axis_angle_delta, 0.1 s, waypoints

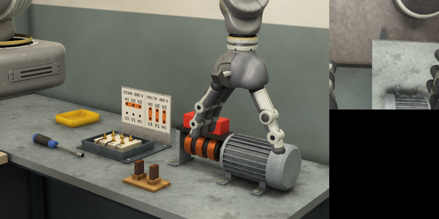R 388 -338 234, 0 0 -100, 0 100 0, 152, tips 0 -92 176, 30 90 178, 0 90 178, -30 90 178. Base. Camera -545 -909 573, 75 61 -26, 64 -77 1

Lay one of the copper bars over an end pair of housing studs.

position: 0.0 0.0 0.0; rotation: 0.05 0.99 -0.09 0.1
base: 8.2 0.0 0.0
